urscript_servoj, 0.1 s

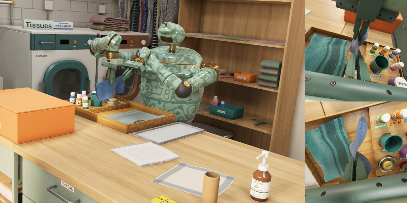R joints 124 30 -93 76 -119 128 -154, 579 -190 187, 0 1 -100, -42 -91 -1, 5. L joints 87 -13 -61 103 71 -133 108, 499 -159 195, 76 -33 -57, -40 -92 0, 6. Torso joints 226. Base. Camera 2380 570 545, -93 -28 -22, -30 95 8
servoj([2.1727, 0.5295, -1.6192, 1.3200, -2.0830, 2.2286, -2.6899]) # right
rq_move(244) # right
servoj([1.5244, -0.2241, -1.0721, 1.7987, 1.2372, -2.3258, 1.8890]) # left
rq_move(242) # left
set_torso([0.226])
set_base([0.000, 0.000, 0.0000])

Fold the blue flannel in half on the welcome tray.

servoj([2.1707, 0.5273, -1.6193, 1.3181, -2.0855, 2.2241, -2.6899]) # right
servoj([1.5240, -0.2232, -1.0714, 1.8025, 1.2381, -2.3264, 1.8900]) # left
rq_move(241) # left
set_base([-0.013, -0.018, 0.0000])
